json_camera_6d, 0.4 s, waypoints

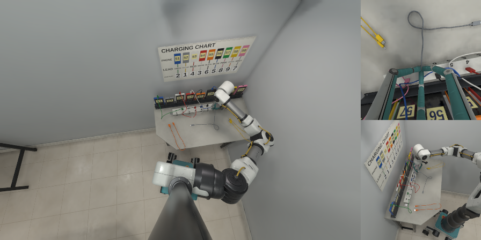R 288 -98 1114, 1 33 94, -84 -51 19, 0, tips 0 -4 201, 6 5 200, -6 5 200. Base. Camera 1078, 0 -36 -93
{"arm": {"position": [0.288, -0.098, 1.114], "rotation": [-0.545, 0.792, -0.275, -0.838, -0.512, 0.188], "gripper": 0.000, "thumb": [0.000, -0.004, 0.201], "index": [0.006, 0.005, 0.200], "middle": [-0.006, 0.005, 0.200]}, "base": [0.000, 0.000, 0.000]}

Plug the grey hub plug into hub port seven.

{"arm": {"position": [0.285, -0.119, 1.116], "rotation": [-0.546, 0.794, -0.269, -0.838, -0.514, 0.183], "gripper": 0.013, "thumb": [0.000, 0.012, 0.194], "index": [-0.010, -0.006, 0.192], "middle": [0.011, -0.007, 0.192]}, "base": [0.000, 0.000, 0.000]}
